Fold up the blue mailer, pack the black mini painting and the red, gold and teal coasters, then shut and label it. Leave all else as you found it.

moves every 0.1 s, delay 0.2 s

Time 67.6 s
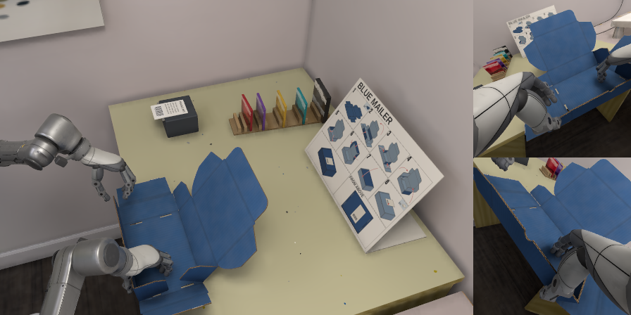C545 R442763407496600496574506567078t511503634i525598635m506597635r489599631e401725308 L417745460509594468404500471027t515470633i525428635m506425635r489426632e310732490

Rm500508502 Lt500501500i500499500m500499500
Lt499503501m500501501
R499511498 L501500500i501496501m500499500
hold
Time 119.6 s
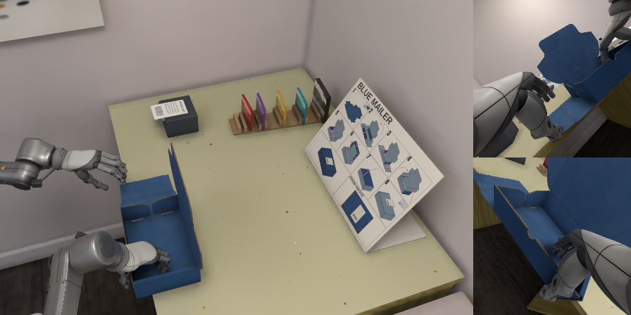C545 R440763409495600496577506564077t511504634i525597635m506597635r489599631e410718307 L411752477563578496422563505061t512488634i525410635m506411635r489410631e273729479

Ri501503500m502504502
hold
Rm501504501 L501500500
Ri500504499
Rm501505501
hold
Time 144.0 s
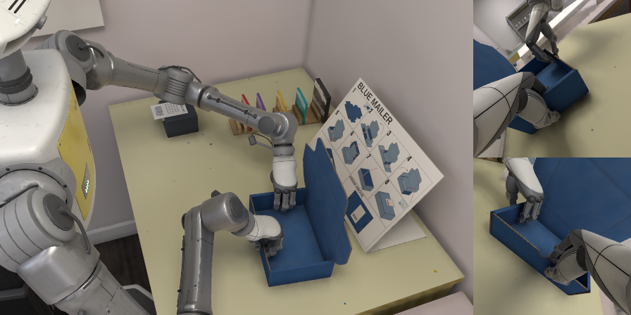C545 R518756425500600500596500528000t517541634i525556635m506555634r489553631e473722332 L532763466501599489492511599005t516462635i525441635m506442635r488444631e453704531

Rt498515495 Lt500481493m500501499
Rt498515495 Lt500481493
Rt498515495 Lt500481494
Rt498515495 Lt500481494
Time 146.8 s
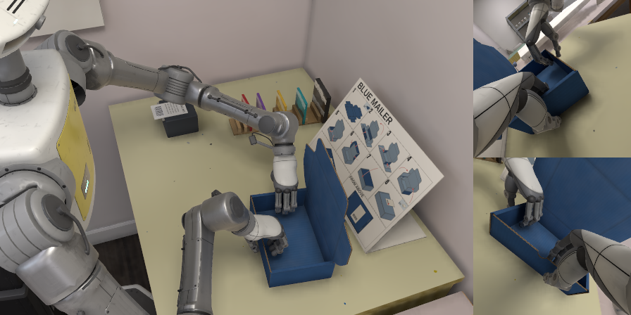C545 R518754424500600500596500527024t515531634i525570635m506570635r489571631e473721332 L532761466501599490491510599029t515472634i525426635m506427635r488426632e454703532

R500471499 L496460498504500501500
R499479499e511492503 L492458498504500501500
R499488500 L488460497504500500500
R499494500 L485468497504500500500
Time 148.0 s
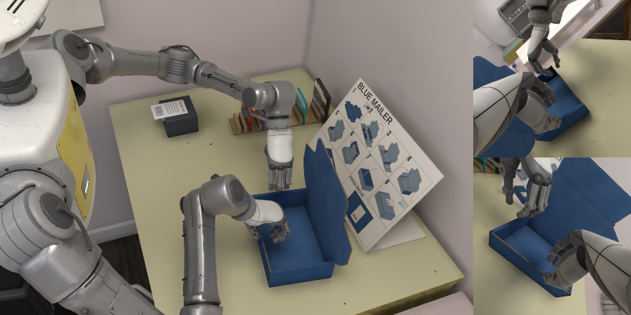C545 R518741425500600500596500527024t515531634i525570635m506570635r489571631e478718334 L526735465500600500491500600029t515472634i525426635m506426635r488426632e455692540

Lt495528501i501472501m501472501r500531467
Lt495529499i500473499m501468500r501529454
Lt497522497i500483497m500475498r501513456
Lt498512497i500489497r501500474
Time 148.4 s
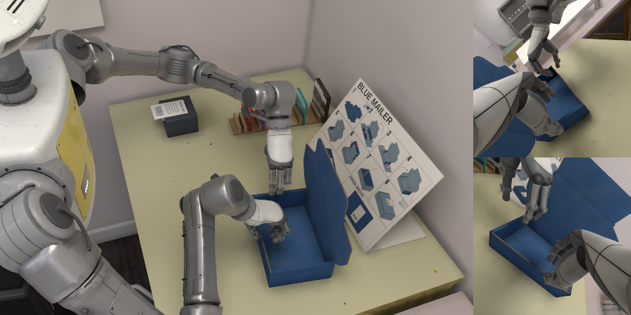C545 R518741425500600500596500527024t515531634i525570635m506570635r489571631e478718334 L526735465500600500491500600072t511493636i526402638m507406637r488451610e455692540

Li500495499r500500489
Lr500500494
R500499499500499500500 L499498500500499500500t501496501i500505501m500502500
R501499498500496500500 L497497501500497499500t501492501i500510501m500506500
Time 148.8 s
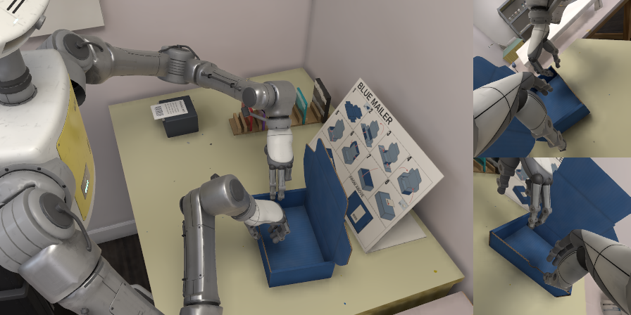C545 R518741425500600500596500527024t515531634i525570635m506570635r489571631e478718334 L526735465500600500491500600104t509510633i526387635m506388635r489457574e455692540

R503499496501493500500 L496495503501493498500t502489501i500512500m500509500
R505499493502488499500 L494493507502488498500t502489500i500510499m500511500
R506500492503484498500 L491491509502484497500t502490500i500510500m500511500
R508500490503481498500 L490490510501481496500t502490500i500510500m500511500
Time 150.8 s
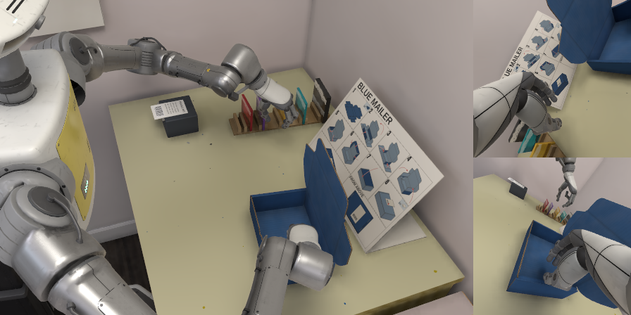C545 R536742409498598520505480598024t515531634i525570635m506570635r489571631e494671303 L533724519505597524403499525036t514475634i525423635m507423635r489457571e430694554

R507503493503482499500 L525501541504488499500
R505509494502486499500 L528501537503490500500
R503517495501491500500t500501500i500499500m500498500r500498500 L529502533502492500500
R501524498500496500500t501504500i500496500m500496500r500496500 L530502532502493499500
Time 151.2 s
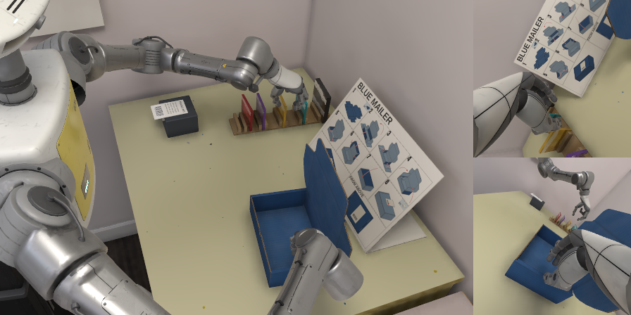C545 R540744406495597524480476595024t515531634i525570635m506570635r489571631e495675307 L543724537501596528400499505036t514475634i525423635m507423635r489457571e436693552

R499527499t500501500i500499500m500499500 L530502532503493499500
R498527499t500504500i500499500m500499500 L530501533503493499500
R499524499t500500501i500499500m500499500 L530501533502493500500
R499521499t499500500i500499500m500499500e501511510 L530502532502494500500
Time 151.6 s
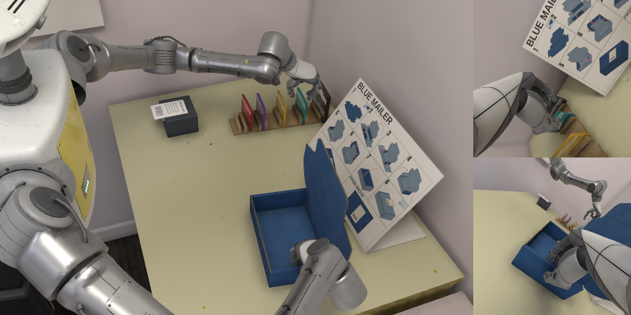C545 R540753405494597524477476594019t516533634i525568635m506568635r489567631e495681310 L554725549498595530400499496036t514475634i525423635m507423635r489457571e443691549

R499518499t500507498i499495499m500497499 L531502532502493499500
R500511499t500501500i500499500m500499500 L531502531502493499500
R499505499t500504500i500499500 L529501530502494499500
R499501499t500507498i500497499m500498499 L524500526503495499500
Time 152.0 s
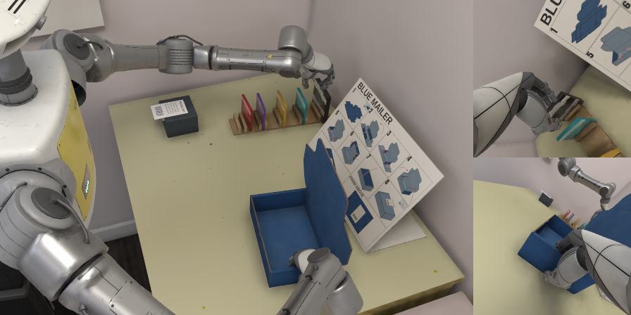C545 R540762405494597524477476594013t516536633i524566635m506566635r489567631e494686313 L567727564494595531401499485036t514475634i525423635m507423635r489457571e455687544

Rt500498500i500501500m500501500 L518499520502496499500
Rt499496501i500501501 L510499510502498499500
Rt499494502
Rt500498501
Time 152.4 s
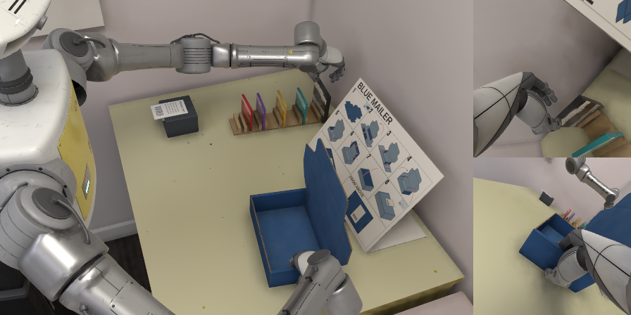C545 R540763405494597523477476594013t516537633i525566635m506566635r489567631e494687314 L577728574492594533403500477036t514475634i525423635m507423635r489457571e470680534

hold
L499499498500500500500
L499499498
R499499500
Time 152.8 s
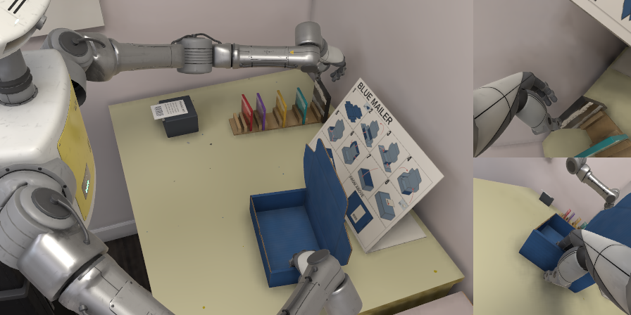C545 R540763405494597523477476594016t516534635i525567636m506567635r489567631e494687314 L577728574493594534403500478036t514475634i525423635m507423635r489457571e470680534

hold
hold
L498503499
R499499500 L499510499
L500518498
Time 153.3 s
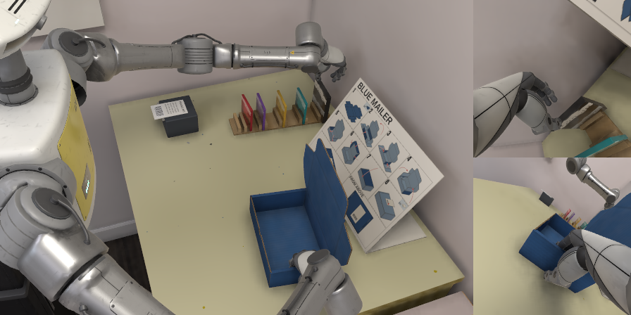C545 R540763405494597523477476594016t516534634i525567636m506567635r489567631e494687314 L577728574492594534403500478036t514475634i525423635m507423635r489457571e470680533

L500523498t500499500i500502500m500502500
L500524497t501496500i500505500m500505500
L499521498i500505500m500505500
L498514498t501496500i500505500m500505500
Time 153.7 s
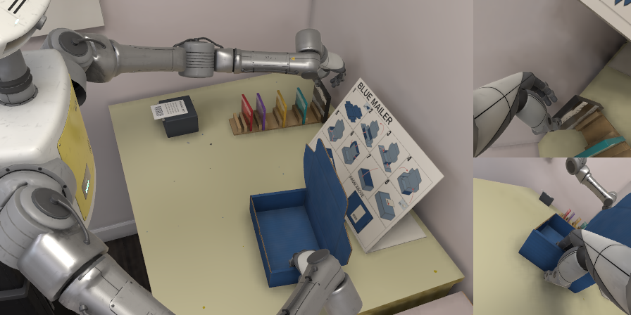C545 R540763405494597523477476594016t516534634i525567636m506567635r489567631e494687314 L578735574492594533403500478035t514475634i525424635m507423635r489457571e471682530

L497507499t501496500i500505500m500505500
L497502499t501496500i500505500m500505500
L497500499t501496500i500505500m500505500
L497499499t501496500i500505500m500505500
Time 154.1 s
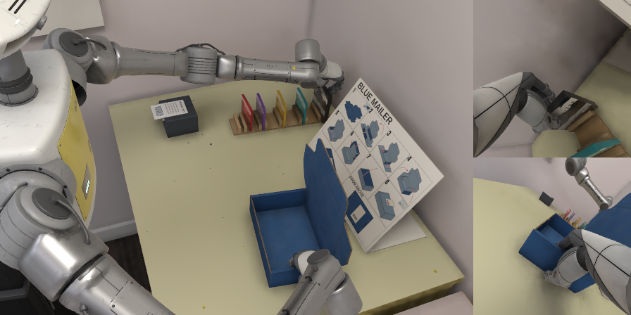C545 R540763405494597523477476594016t516534634i525567636m506567635r489567631e494687314 L578742573492594533403500478023t515470634i525431636m507430635r489457571e473684527

Lt501496500i500505500m500505500
Lt500501500i500506500m500505500
L497498499i500506500m500503500
L497496499t501494499i500502499m500502499
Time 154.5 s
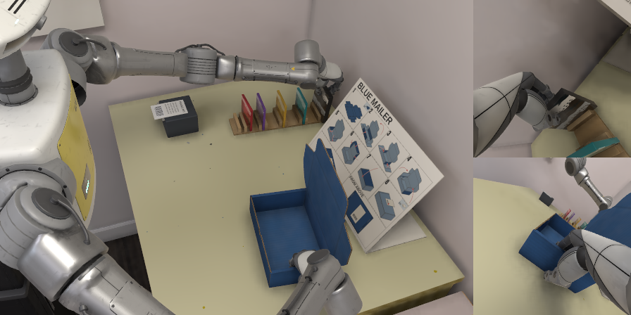C545 R540763405494597523477476594016t516534634i525567636m506567635r489567631e494687314 L578742574492594534403500478014t516467634i526437636m507436636r489457571e472684527

L497492499t502484496i499503498m499505497r500499497
L498485499t503477493i498505497m499507496r500500497
L498478499t502479493i498509496m499509495r500500497
L498474498t502480493i498511496m499511495r500500497
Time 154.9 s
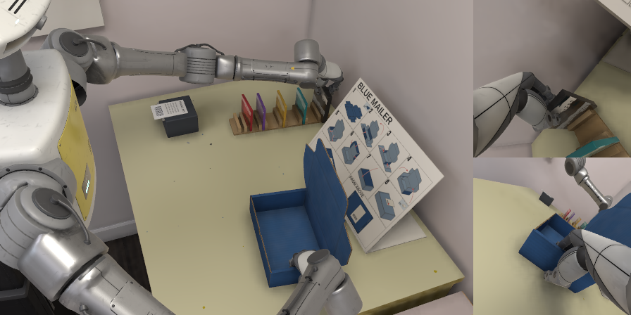C545 R540763405494597523477476594016t516534634i525567636m506567635r489567631e494687314 L577741574492594534403500478012t516466634i526438636m507437635r489456570e471684529

L498477498t502481494r500500497
L498484499t502480494r500500497
L498491499t502480494r500499497
Lt502480493r500499497
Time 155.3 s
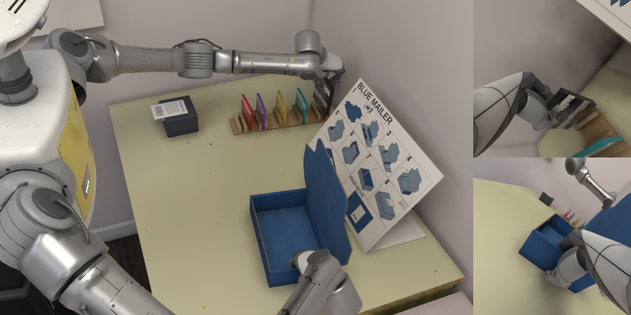C545 R540763405494597523477476594016t516534634i525567636m506567635r489567631e494687314 L577732573492594534403500478011t516465634i525438635m506438635r489456566e470682532

Lt502480493r500499497
Lt502480493r500499497
Lt501480493
Lt501480493r500499498
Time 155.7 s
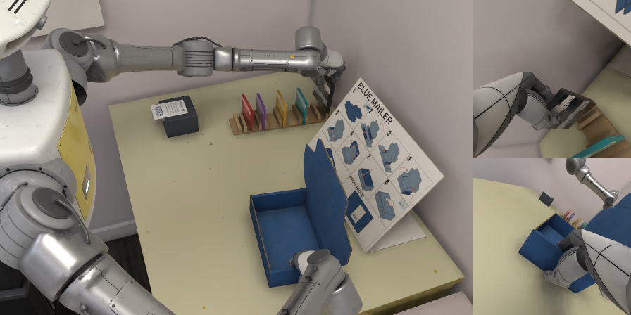C545 R540763405494597523477476594016t516534634i525567636m506567635r489567631e494687314 L577731573492594533403500478011t516465634i525438635m506438635r489455562e470682532

Lt501480493r500499499
L498497499t501480493
L497497498t501480493r500499500
Lt501480493
Lt501480493
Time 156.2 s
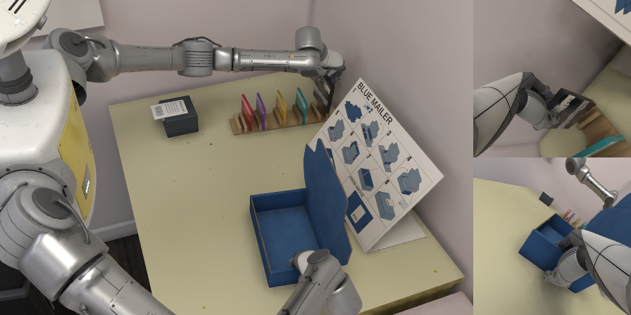C545 R540763405494597523477476594016t516534634i525567636m506567635r489567631e494687314 L577731573492594533403500478011t516465634i525438635m506438635r489454560e470682533

L498497499t501480493
Lt501480493
L498494499t501480493
L498487499t501480493
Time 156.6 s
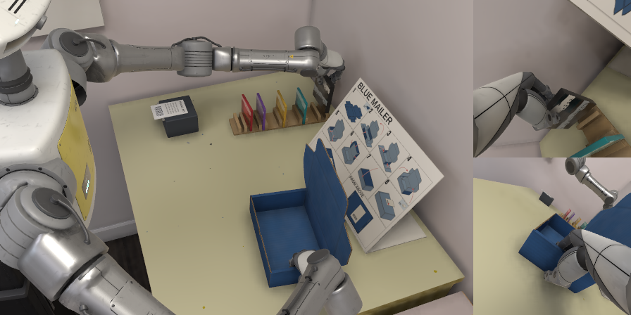C545 R540763405494597523477476594016t516534634i525567636m506567635r489567631e494687314 L577730573492594533403500478011t516465634i525438635m506438635r489453560e470682533

L497476498500501500500t500480493e500489505
L494466495500502499500t500480493e496489512
L488464489500504499500t500480493e487493517
L478472480499507498500t500480493m500509495
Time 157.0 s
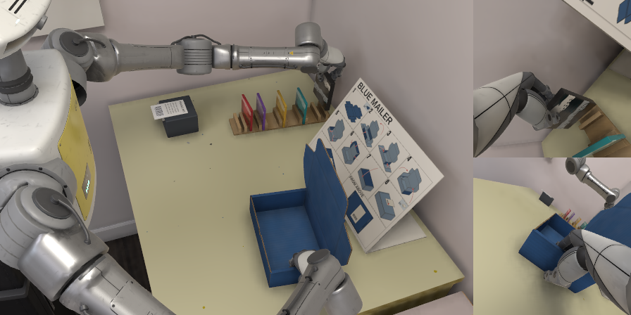C545 R540763405494597523477476594016t516534634i525567636m506567635r489567631e494686314 L577724573493594534402500479011t516465634i525438635m506438635r489453560e467679537

L469482472499511496500t500480493m500509496
L461490465499514495500t500480493
L457496461499516496500t500480493
L457498459498516496500t500480493
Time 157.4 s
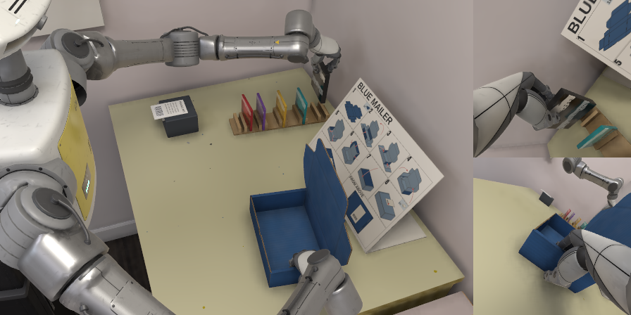C545 R540763405494597523477476594016t516534634i525567636m506567635r489567631e494687314 L568714564502594534401505491011t516465634i525438635m507438635r489453560e452684548

L457499459498516496500t500480493
L458498460498516495500t500480493
L458498459498516495500t500480493
L459499458498516496500t500480493
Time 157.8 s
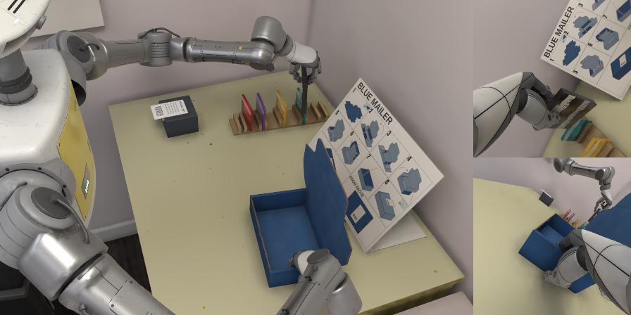C545 R540763405494597523477476594016t516534634i525567636m506567635r489567631e494687314 L551713548516594531402512513011t516465634i525438635m507438635r489453560e432689556

L463500457498516496500t500480493
L468500454497517496500t499480493
L473501450497517496500t499480493
L476501448497516496500t499480493
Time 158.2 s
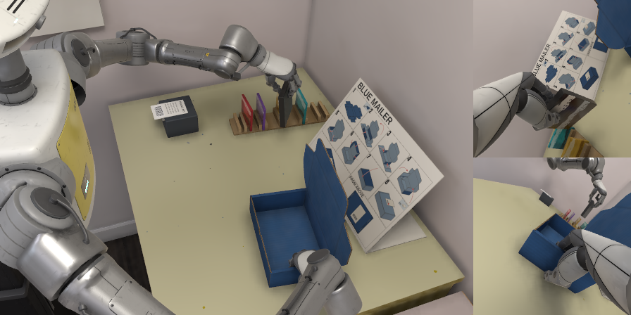C545 R540763405494597523477476594016t516534634i525567636m506567635r489567631e494687314 L535713530529592525408519535011t516465634i525438635m507438635r489453560e417691559

L477502448496516496500t499480493
L478501448496517496500t499480493
L478501448496517496500t499480493
L479501447496517496500t499480493
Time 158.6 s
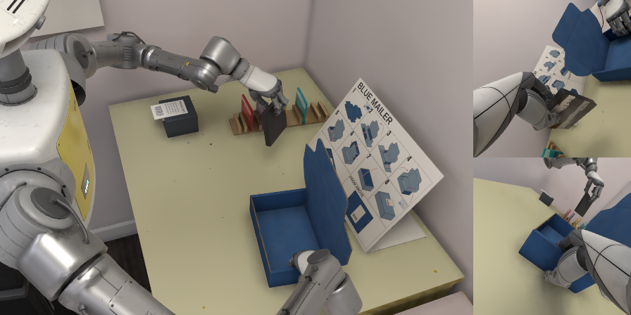C545 R540763405494597523477476594016t516534634i525567636m506567635r489567631e494687314 L526714509539591513420527554011t516465634i525438635m507438635r489453560e412694559

L481502447495517496500t499480493
L485503447495517496500t499480493
L492503447495516496500t499480493
L501504447495515497500t499480493
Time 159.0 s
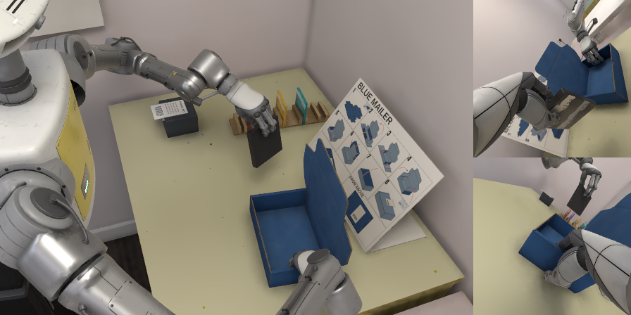C545 R540763405494597523477476594016t516534634i525567636m506567635r489567631e494687314 L518714487546589498437534570011t516465634i525438635m507438635r489453560e412698556

L509506447495515497500t499480493
L515507448496515497500t499480493
L517507447495515497500t499480493
L517507447495514498500t499480493
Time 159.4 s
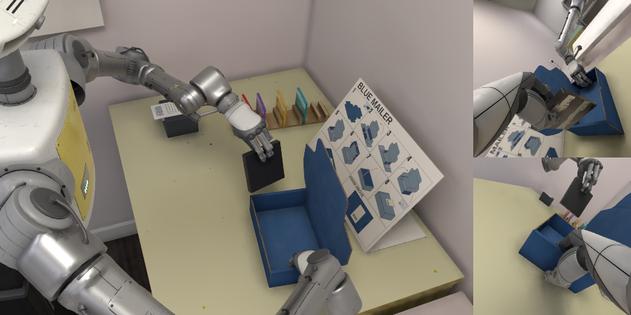C545 R540763405494597523477476594016t516534634i525567636m506567635r489567631e494687314 L519717465548586483455541579011t516465634i525438635m507438635r489453560e423703550

L516508448495514498500t499480493
L516509450495514498500t499480493
L517512456496512498500t499480493
L517518464497508498500t498480493
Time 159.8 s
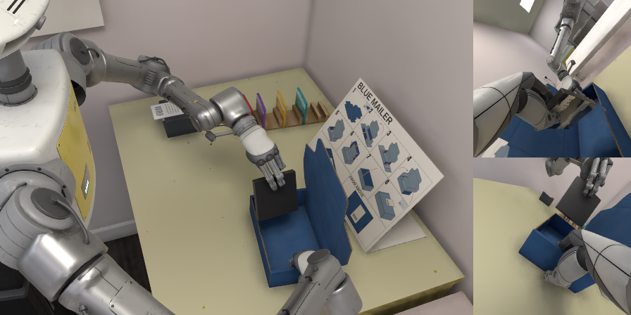C545 R540763405494597523477476594016t516534634i525567636m506567635r489567631e494687314 L526720446546584470470546584011t516465634i525438635m507438635r489453560e436705543

L515525474498505499500t498480493
L512530482t498480493
L510531488t498480493
L506530492t498480493
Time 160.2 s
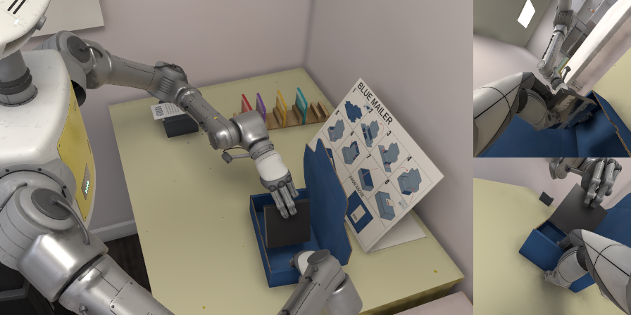C545 R540763405494597523477476594016t516534634i525567636m506567635r489567631e494687314 L532728430543582461482550585011t516465634i525438635m507438635r489453560e448705535

L504526495t498480493
L501520497t498481493
L500512499t498480493
L499506500t498480493
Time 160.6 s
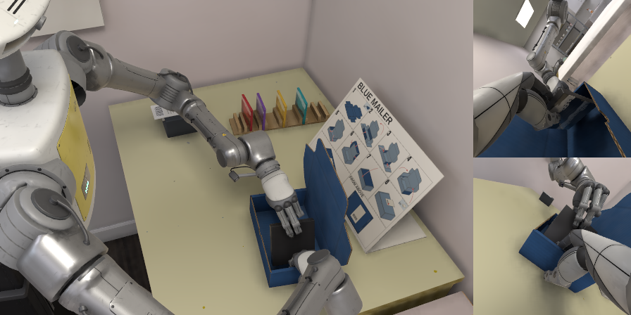C545 R540763405494597523477476594016t516534634i525567636m506567635r489567631e494687314 L536741426542582461482550585011t516465634i525438635m507438635r489453560e450708530

L499502500t498480493
Lt498480493
L498499500t498480493
Lt498480493
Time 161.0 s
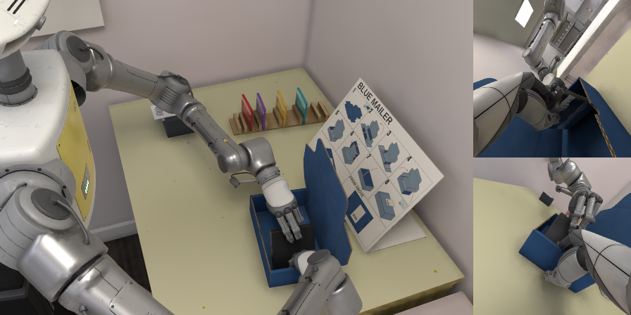C545 R540763405494597523477476594016t516534634i525567636m506567635r489567631e494687314 L536745426543582461482550585011t516465634i525438635m507438635r489453560e450709529

Lt498480493
Lt498480493
Lt498480493
L499499501t498480493
Lt498480493
Lt498480493
Lt497480493
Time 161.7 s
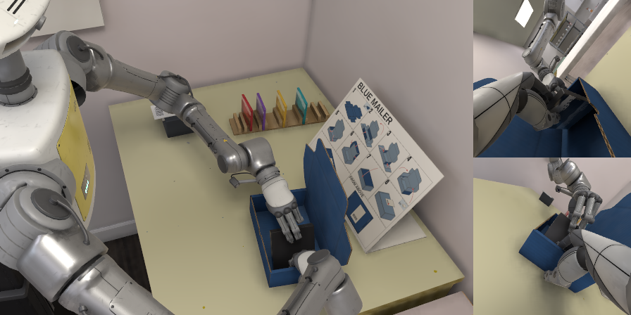C545 R540763405494597523477476594016t516534634i525567636m506567635r489567631e494687314 L536745426543582461482550585011t516465634i525438635m507438635r489453560e450709529

Lt497480493
L499499500t498484495i499508497m500508497
Lt499494499i499503499m500503499
Lt500501500i500499500m500499500
hold
Li500499500m500499500
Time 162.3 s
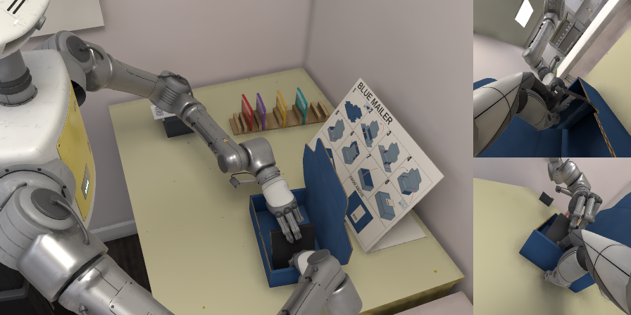C545 R540763405494597523477476594016t516534634i525567636m506567635r489567631e494687314 L536745426543582461482550585013t516467634i526438635m507437636r489453560e450709529

Lt500500499i500499500m500499500
L499499501t500502500i500497500m500497500
Lt499506500i500492500m500492500r500501503
Lt499507500i500491500m500492500r500502506
Lt499506500r500503507
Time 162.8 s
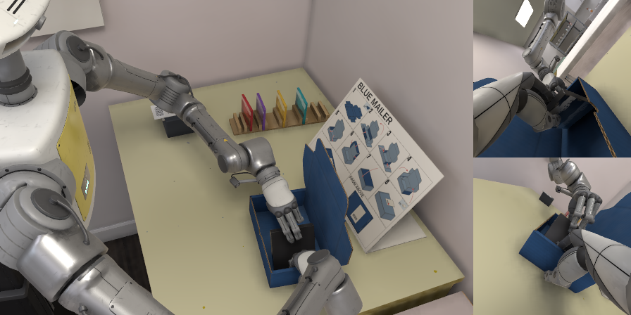C545 R540763405494597523477476594016t516534634i525567636m506567635r489567631e494687314 L536745426543582461482550585018t515469634i526435636m507435636r489453560e450709529

Li500497500r500502507
Lr500501505
Lt500501500i500498500m500498500
L498500500t499505500i500495500m500494500r500500502
